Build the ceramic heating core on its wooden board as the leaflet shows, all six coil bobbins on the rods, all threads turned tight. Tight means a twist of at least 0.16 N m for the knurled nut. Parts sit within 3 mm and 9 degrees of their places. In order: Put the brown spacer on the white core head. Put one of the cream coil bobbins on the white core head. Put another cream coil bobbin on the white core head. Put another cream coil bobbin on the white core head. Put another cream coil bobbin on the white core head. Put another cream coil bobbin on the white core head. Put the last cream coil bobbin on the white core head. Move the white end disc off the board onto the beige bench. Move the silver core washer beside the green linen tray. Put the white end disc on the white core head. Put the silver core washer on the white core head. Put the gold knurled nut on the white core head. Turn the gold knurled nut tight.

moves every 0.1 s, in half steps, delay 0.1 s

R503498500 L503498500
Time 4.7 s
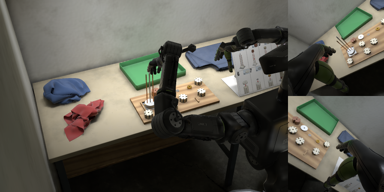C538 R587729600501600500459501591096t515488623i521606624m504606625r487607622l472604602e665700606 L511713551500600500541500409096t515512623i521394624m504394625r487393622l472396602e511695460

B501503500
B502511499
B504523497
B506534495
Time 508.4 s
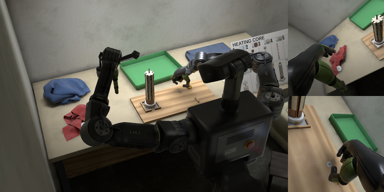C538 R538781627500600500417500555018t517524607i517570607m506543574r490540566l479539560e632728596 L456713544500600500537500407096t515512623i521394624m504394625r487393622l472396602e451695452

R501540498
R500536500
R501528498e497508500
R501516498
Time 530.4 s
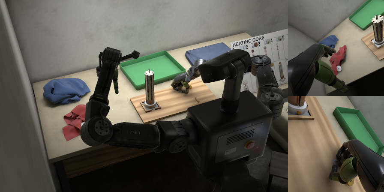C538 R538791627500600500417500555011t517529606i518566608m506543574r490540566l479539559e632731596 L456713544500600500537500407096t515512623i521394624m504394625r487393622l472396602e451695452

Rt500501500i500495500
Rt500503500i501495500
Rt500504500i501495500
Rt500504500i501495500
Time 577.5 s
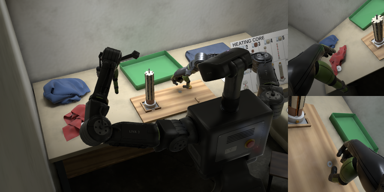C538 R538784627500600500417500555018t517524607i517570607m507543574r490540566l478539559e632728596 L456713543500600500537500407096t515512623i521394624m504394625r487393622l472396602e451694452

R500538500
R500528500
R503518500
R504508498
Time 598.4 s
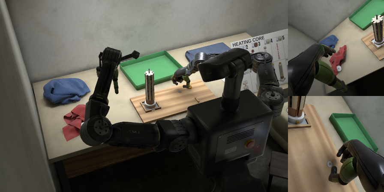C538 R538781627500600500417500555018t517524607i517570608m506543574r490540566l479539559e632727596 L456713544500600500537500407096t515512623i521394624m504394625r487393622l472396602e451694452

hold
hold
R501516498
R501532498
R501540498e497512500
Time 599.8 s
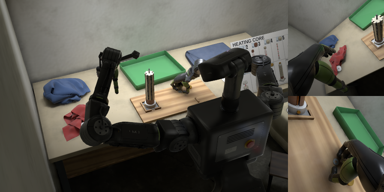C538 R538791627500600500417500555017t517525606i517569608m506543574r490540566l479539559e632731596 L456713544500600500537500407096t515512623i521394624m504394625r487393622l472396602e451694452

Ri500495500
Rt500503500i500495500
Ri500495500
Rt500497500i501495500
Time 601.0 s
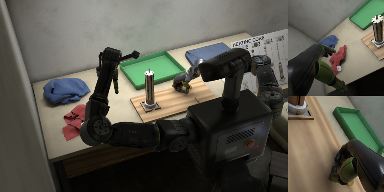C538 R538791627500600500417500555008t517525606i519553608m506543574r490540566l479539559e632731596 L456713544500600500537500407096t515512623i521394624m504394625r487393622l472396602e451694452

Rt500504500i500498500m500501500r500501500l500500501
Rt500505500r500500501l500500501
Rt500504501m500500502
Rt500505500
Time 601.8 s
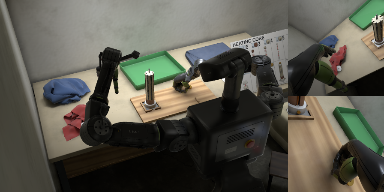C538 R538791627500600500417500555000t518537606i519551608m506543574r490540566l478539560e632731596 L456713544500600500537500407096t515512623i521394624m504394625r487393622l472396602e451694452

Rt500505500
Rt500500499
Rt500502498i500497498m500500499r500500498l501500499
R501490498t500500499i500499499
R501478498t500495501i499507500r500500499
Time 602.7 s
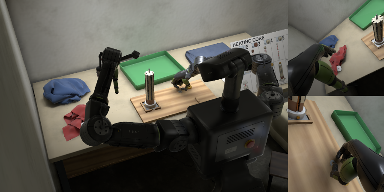C538 R538786627500600500417500555009t517530607i518564608m506543574r490540566l479539559e632729596 L456713543500600500537500407096t515512623i521394624m504394625r487393622l472396602e451694452

R504474498t500497500
Ri500501500
R501496498
hold
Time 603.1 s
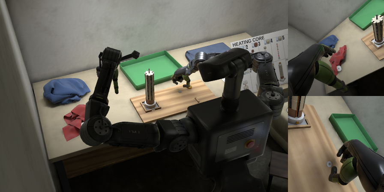C538 R538781627500600500417500555018t517524607i517570608m506543574r490540566l479539560e632727596 L456713544500600500537500407096t515512623i521394624m504394625r487393622l472396602e451694452

hold
R503514500
R501530498
R502540497
R501538498e497510500
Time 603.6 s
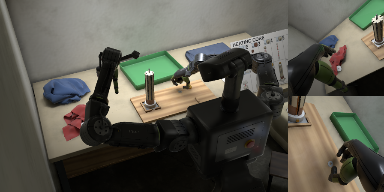C538 R538785627500600500417500555018t517524607i517570608m506543574r490540566l479539560e632730596 L456713544500600500537500407096t515512623i521394624m504394625r487393622l472396602e451694452

R503528500e494508501
R503516500
hold
R503502500
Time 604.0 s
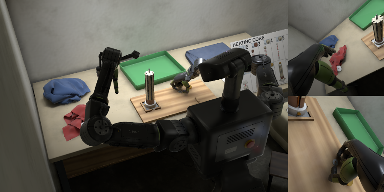C538 R538791627500600500417500555018t517524607i517570608m506543574r490540566l479539560e632731596 L456713543500600500537500407096t515512623i521394624m504394625r487393622l472396602e451694452

hold
hold
Rt500505500i500495500
R502498497
Ri500495500
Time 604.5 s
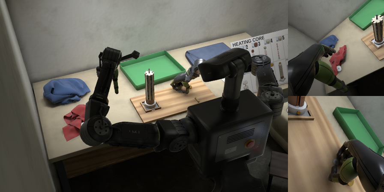C538 R538791627500600500417500555015t517526607i517568608m506543574r490540566l479539560e632731596 L456713544500600500537500407096t515512623i521394624m504394625r487393622l472396602e451694452

Ri500495500
Rt500501500i500495500
Rt500501500i500495500
Rt500503500i500495500
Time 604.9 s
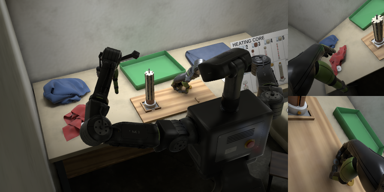C538 R538791627500600500417500555008t517529607i518562608m506543574r490540566l479539560e632731596 L456713544500600500537500407096t515512623i521394624m504394625r487393622l472396602e451694452

Rt500504500i500495500
Ri501495500
Rt500503500i501494500
Rt500503500i501494500
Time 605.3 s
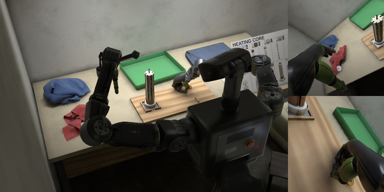C538 R538791627500600500417500555002t517533607i518557608m506543574r490540566l479539560e632731596 L456713544500600500537500407096t515512623i521394624m504394625r487393622l472396602e451694452

Rt500503499i500495499
Rt500503499i500497499
Rt500503500
Rt500503500
Rt500504500i500499500
Rt500505500
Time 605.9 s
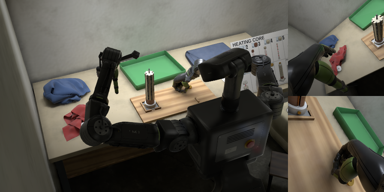C538 R538791627500600500417500555000t517538607i519552608m506543574r490540566l479539560e632731596 L456713544500600500537500407096t515512623i521394624m504394625r487393622l472396602e451694452

Rt500502500
Rt501502498i501496498m500501499r500500499l500500499
R503496500i501496498m500500498r500500498l500500498
R503484500t500498499i500502499m500500499l500500499
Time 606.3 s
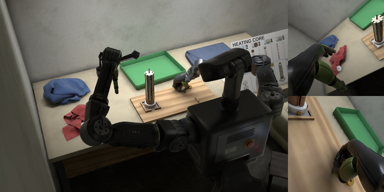C538 R538791627500600500417500555000t518540606i519551608m506544573r490540565l479539559e632731596 L456713544500600500537500407096t515512623i521394624m504394625r487393622l472396602e451694452

R503472500t499490501i498512500m500500501r500501500
R501464498t499486501i498516500r500500502l500500501
R501462498t500487500i498516500
R503462500t500492500
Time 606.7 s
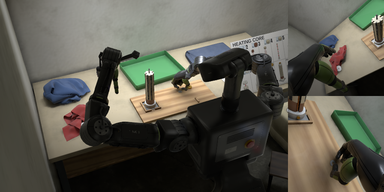C538 R538784627500600500417500555012t517527607i518566608m506543574r490540566l478539559e632728596 L456713543500600500537500407096t515512623i521394624m504394625r487393622l472396602e451694452

R503470500
R502480497
Rt500499500
R503498500
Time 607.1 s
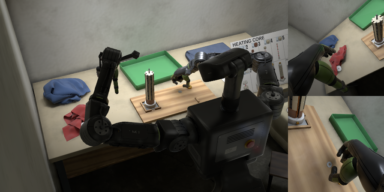C538 R538780627500600500417500555018t517524607i517570608m506543574r490540566l478539559e632726596 L456713544500600500537500407096t515512623i521394624m504394625r487393622l472396602e451694452

hold
R503502500
R503516500
R503530500
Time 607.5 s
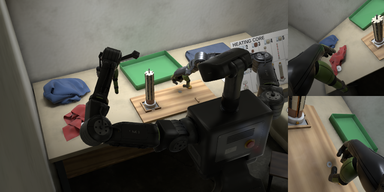C538 R538782627500600500417500555018t517524607i517570608m506543574r490540566l478539559e632727596 L456713543500600500537500407096t515512623i521394624m504394625r487393622l472396602e451694452

R503538500
R503538500e497512500
R503530500
R503518500
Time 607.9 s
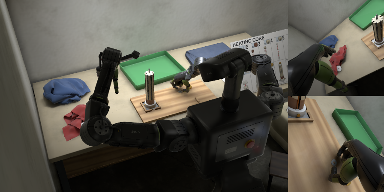C538 R538790627500600500417500555018t517524607i517570608m506543574r490540566l478539559e632730596 L456713544500600500537500407096t515512623i521394624m504394625r487393622l472396602e451694452

R501508498
hold
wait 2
Rt500505500i500495500
hold
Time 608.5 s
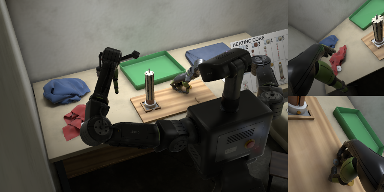C538 R538791627500600500417500555018t517524607i517570608m506543574r490540566l478539559e632731596 L456713544500600500537500407096t515512623i521394624m504394625r487393622l472396602e451694452

hold
Ri501495500
Rt500501500i500495500
Rt500501500
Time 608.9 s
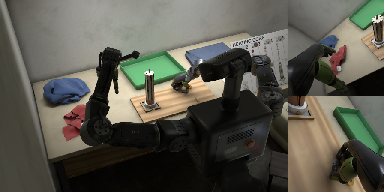C538 R538791627500600500417500555010t517529607i518564608m506543574r490540566l478539559e632731596 L456713544500600500537500407096t515512623i521394624m504394625r487393622l472396602e451694452

Rt500503500i500495500
Rt501504500i501495500
Ri501495500
Rt500504500i500495500
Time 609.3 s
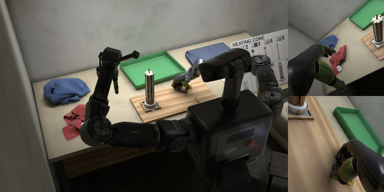C538 R538791627500600500417500555005t517531607i518559608m506543574r490540566l478539559e632731596 L456713544500600500537500407096t515512623i521394624m504394625r487393622l472396602e451694452

Ri501495500
Rt500503500i501495500
Rt500503500i501496500
Rt500503500
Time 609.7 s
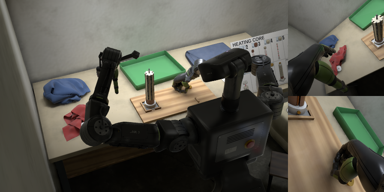C538 R538791627500600500417500555000t517536607i519553608m506543574r490540566l478539559e632731596 L456713544500600500537500407096t515512623i521394624m504394625r487393622l472396602e451694452

Rt500504500
Rt500504500
Rt500505499
Rt500501499i500498499
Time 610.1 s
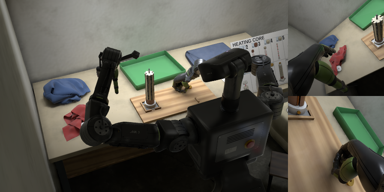C538 R538791627500600500417500555000t517540607i520552608m506543574r490540566l478539559e632731596 L456713544500600500537500407096t515512623i521394624m504394625r487393622l472396602e451694452

Rt500503497i500496497m500500498r500501498l501500499
R503496500t501503497r500500498l501500498
R503486500t501499499i500501499r500500498
R503472500t500491501i499512501m500500501r500499500l500500501
R502464497t499486501i498518501m500500502r500500502
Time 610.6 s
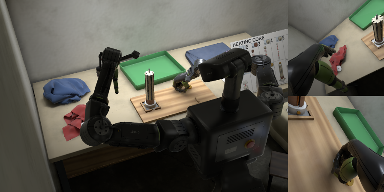C538 R538790627500600500417500555000t518539606i519552607m506544572r490540564l479539557e632730596 L456713544500600500537500407096t515512623i521394624m504394625r487393622l472396602e451694452

R502462497t499488500i498517501
R503464500t499491501l500500501
R503468500t500496500
R503480500
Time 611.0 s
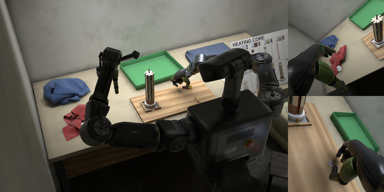C538 R538782627500600500417500555017t517525607i517570608m506543574r490540566l479539559e632727596 L456713543500600500537500407096t515512623i521394624m504394625r487393622l472396602e451694452

hold
hold
R501514498
R501530498
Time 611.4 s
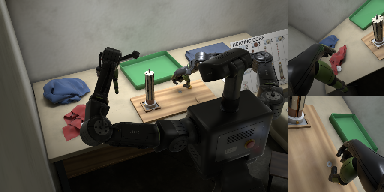C538 R538781627500600500417500555018t517524607i517570608m506543574r490540566l479539560e632727596 L456713544500600500537500407096t515512623i521394624m504394625r487393622l472396602e451694452

R501538498
R501536498
R501528498
R503518500e497502500
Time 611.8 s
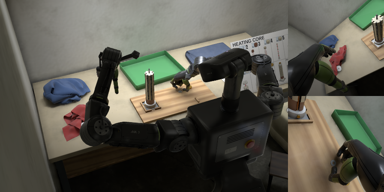C538 R538788627500600500417500555018t517524607i517570608m506543574r490540566l479539560e632730596 L456713544500600500537500407096t515512623i521394624m504394625r487393622l472396602e451694452

R503508500
hold
hold
hold
Rt500505500i500494500
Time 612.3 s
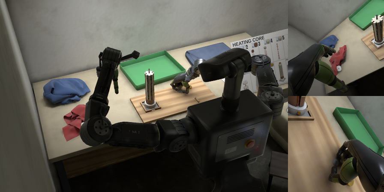C538 R538791627500600500417500555018t517524607i517570608m506543574r490540566l479539560e631731596 L456713544500600500537500407096t515512623i521394624m504394625r487393622l472396602e451694452

hold
hold
Ri501494500
Ri501494500
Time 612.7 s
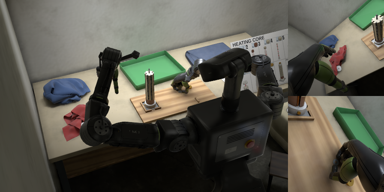C538 R538791627500600500417500555010t517529607i517564608m506543574r490540566l479539560e631731596 L456713544500600500537500407096t515512623i521394624m504394625r487393622l472396602e451694452

R503498500t501501500
Rt501503500i501494500
Rt500504500i500494500
Rt500504500i501494500
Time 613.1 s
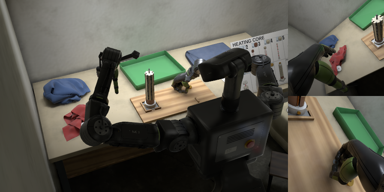C538 R538791627500600500417500555005t518531607i519558609m506543574r490540566l479539560e631731596 L456713544500600500537500407096t515512623i521394624m504394625r487393622l472396602e451694452

Rt500504500i501494499
Rt500504500
hold
Rt500504500
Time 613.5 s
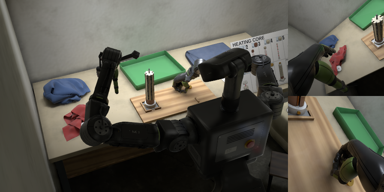C538 R538791627500600500417500555000t518536607i520551608m506543574r490540566l479539560e632731596 L456713544500600500537500407096t515512623i521394624m504394625r487393622l472396602e451694452

hold
Rt500504499
Rt500505499
Rt500502498i500498499r500500499
Rt500502498i500497498m500500498r500500497l500500498
Rm500500497
R503490500t500501499i500499499
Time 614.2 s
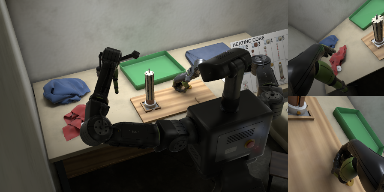C538 R538791627500600500417500555000t517539606i519551607m506543573r490540565l479539559e632731596 L456713544500600500537500407096t515512623i521394624m504394625r487393622l472396602e451694452

R503478500t500495501i499508501m500499500r500500501
R501468498t500488501i498516500m500500502l500500501
R502462497t500486501i498517500r500500502l500500502
R503462500i499513500m500501502
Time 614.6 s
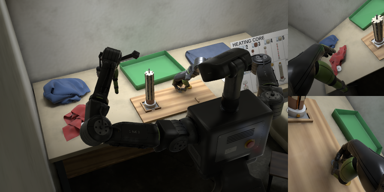C538 R538786627500600500417500555005t517532607i518561608m506543573r490540565l478539558e632728596 L456713544500600500537500407096t515512623i521394624m504394625r487393622l472396602e451694452

R503466500t500494500i499506500
R501474498t500498499m500500501
hold
hold
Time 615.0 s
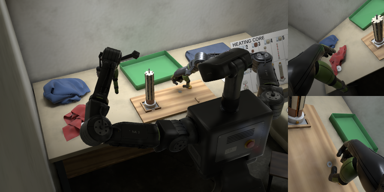C538 R538780627500600500417500555018t517524607i517570608m506544574r490540566l478539560e632726596 L456713544500600500537500407096t515512623i521394624m504394625r487393622l472396602e451694452

hold
R504516498
R504532498
R504540498
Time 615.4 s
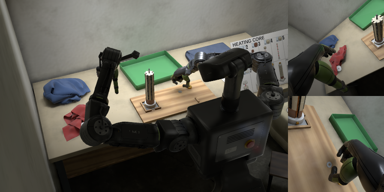C538 R538783627500600500417500555018t517524606i517570608m506544574r490540566l478539560e632728596 L456713543500600500537500407096t515512623i521394624m504394625r487393622l472396602e451694452

R503538500
R501530498
R501518498
R503508500
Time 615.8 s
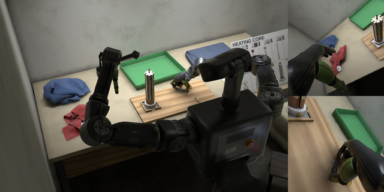C538 R538790627500600500417500555018t517524606i517570608m506544574r490540566l478539560e632732596 L456713544500600500537500407096t515512623i521394624m504394625r487393622l472396602e451694452

hold
hold
hold
Rt500505500i500495500
hold
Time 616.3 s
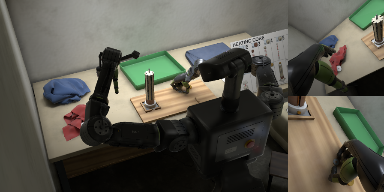C538 R538791627500600500417500555017t517525606i517569608m506544574r490540566l478539560e632732596 L456713544500600500537500407096t515512623i521394624m504394625r487393622l472396602e451694452

hold
Ri500495500
Rt500501500i500495500
Rt500501500
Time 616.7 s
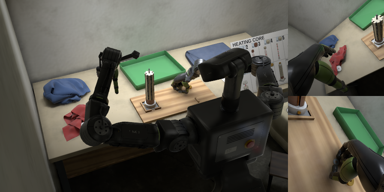C538 R538791627500600500417500555009t517529606i518563608m506544574r490540566l478539560e632732596 L456713544500600500537500407096t515512623i521394624m504394625r487393622l472396602e451694452

Rt500503500i500495500
Rt500503500i500495500
Rt500504500i500495500
Rt500504500i500495500
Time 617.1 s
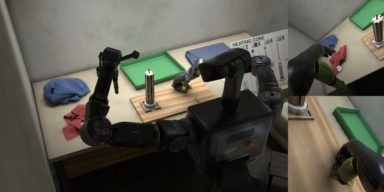C538 R538791627500600500417500555003t517532606i518557608m506544574r490540566l478539560e632732596 L456713544500600500537500407096t515512623i521394624m504394625r487393622l472396602e451694452

Ri500495500
Rt500503500i501495500
Rt500503500
Rt500501499i500498498m500500499
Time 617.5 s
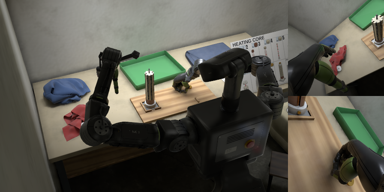C538 R538791627500600500417500555000t517536606i519552608m506544574r490540566l478539560e632732596 L456713544500600500537500407096t515512623i521394624m504394625r487393622l472396602e451694452

Rt501503498i501496497m500500497r500500497l501500497
Rt501503498i501496498
Rm500500497
Rt500501500i500499500m500500497r500500497l501500498
Rm500500497l500501498
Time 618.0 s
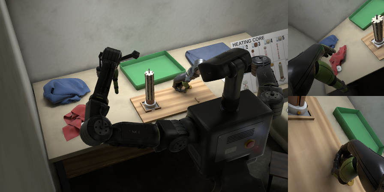C538 R538791627500600500417500555000t518538605i520549607m507544571r491540563l479539557e632732596 L456713544500600500537500407096t515512623i521394624m504394625r487393622l472396602e451694452

Rl500500498
R503486500t500498501i499504501m500499500r499500500l500500501e503486500
R503472500t500494499i498513501m500500502r499500503
R501462498t499489500i497519501r500500504l500500503
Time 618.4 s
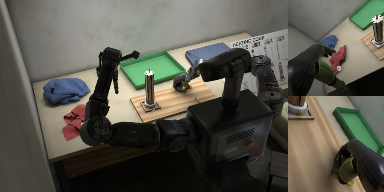C538 R538789627500600500417500555000t518537606i519552607m507543569r490540561l479539556e632730596 L456713544500600500537500407096t515512623i521394624m504394625r487393622l472396602e451694452

R502464497t499488501i498516500m500500502r500501503l500500503
R504464498m500500502r500500502l500500502
R503468500m500500504r500500502l500500502
R501480498t500498500
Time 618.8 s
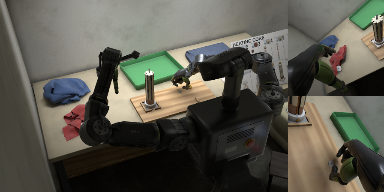C538 R538782627500600500417500555017t517525607i517569608m507543572r490540565l479539559e633727596 L456713543500600500537500407096t515512623i521394624m504394625r487393622l472396602e451694452

hold
hold
hold
R503514500
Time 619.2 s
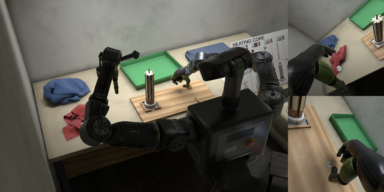C538 R538781627500600500417500555018t517524606i517570608m507543574r490540566l478539560e632726596 L456713544500600500537500407096t515512623i521394624m504394625r487393622l472396602e451694452

R503530500
R503540500
R503538500
R503528500
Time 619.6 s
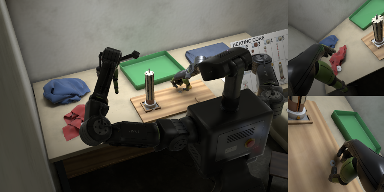C538 R538787627500600500417500555018t517524606i517570608m507543574r490540566l478539560e632729596 L456713544500600500537500407096t515512623i521394624m504394625r487393622l472396602e451694452

R503518500
hold
hold
hold
